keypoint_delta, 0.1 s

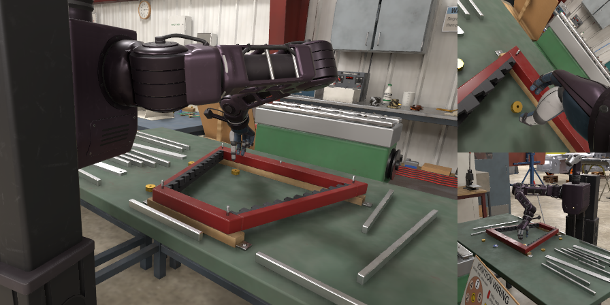R 45 268 949, 0 100 0, 36 0 93, 50, tips 12 8 105, 20 70 105, 5 70 105, -8 34 55, -18 33 50. Base. Camera 335, 2 27 96, 100 -7 0

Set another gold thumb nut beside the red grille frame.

R500518500498500497502500505t500500500i500500500m500500500r500500500l500500499 B500500500
